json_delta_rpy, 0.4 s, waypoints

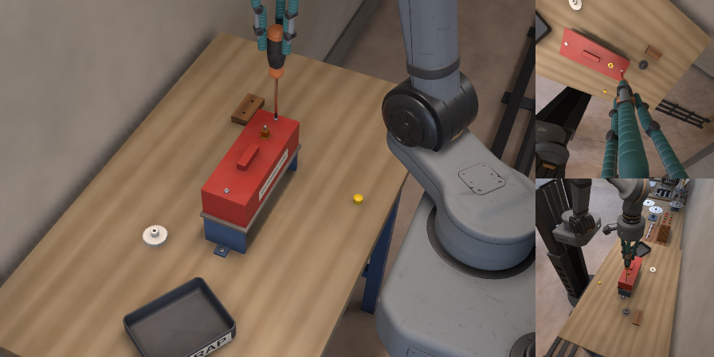R 469 -204 316, 0 0 -100, 94 -34 0, 31. Base. Camera 70 694 1059, 28 -61 -74, -91 -42 0

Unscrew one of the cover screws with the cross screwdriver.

{"arm": {"position": {"x": 1.1, "y": -2.8, "z": -0.2}, "rotation": {"roll": 0.1, "pitch": 0.1, "yaw": -54.8}, "grip": 0.15}}
